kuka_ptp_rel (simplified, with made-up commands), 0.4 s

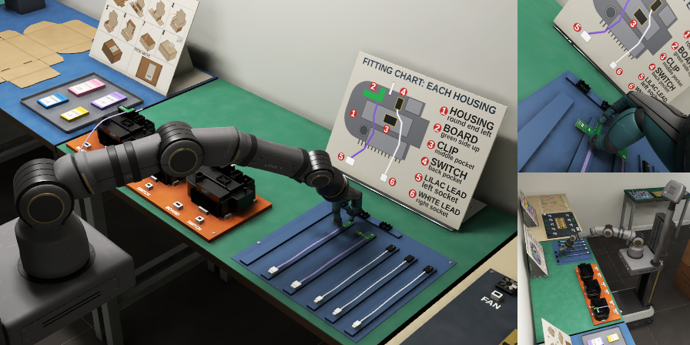R joints 26 73 2 44 19 29 -32, 666 -238 20, 0 0 -100, 99 -13 0, 13, tips 12 20 104, 13 55 106, 6 36 63. Torso joints 551. Base. Camera -460 -1128 1079, 58 61 -55, 72 -69 -1

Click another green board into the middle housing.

GRIP(0.0)
SET_thumb({thumb_x 0.9, thumb_y 4.8, thumb_z -0.7})
SET_index({index_x 0.9, index_y -7.4, index_z -1.7})
SET_middle({middle_x 0.0, middle_y 0.0, middle_z -2.7})
